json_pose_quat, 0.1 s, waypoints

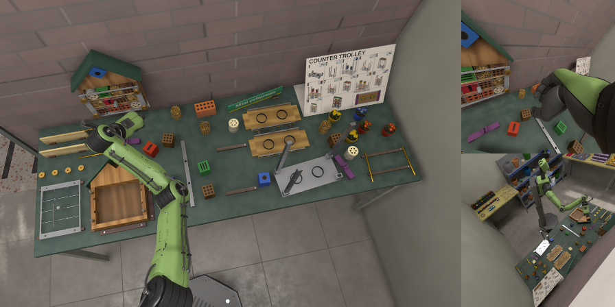R 507 -593 362, 26 -14 -96, -26 -96 6, 21, tips 15 32 123, 23 69 125, 6 67 124, -10 40 65. Base. Camera -59 -278 1381, 17 -34 -92, -90 -44 -1
{"arm": {"position": [0.507, -0.593, 0.362], "rotation": [0.051, 0.981, -0.126, 0.140], "gripper": 0.021, "thumb": [0.015, 0.032, 0.123], "index": [0.023, 0.069, 0.125], "middle": [0.006, 0.067, 0.124], "ring": [-0.010, 0.040, 0.065]}, "base": [0.000, 0.000, 0.000]}

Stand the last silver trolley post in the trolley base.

{"arm": {"position": [0.476, -0.611, 0.294], "rotation": [0.046, 0.974, -0.205, 0.090], "gripper": 0.029, "thumb": [0.015, 0.024, 0.124], "index": [0.023, 0.070, 0.126], "middle": [0.006, 0.069, 0.125], "ring": [-0.010, 0.040, 0.066]}}
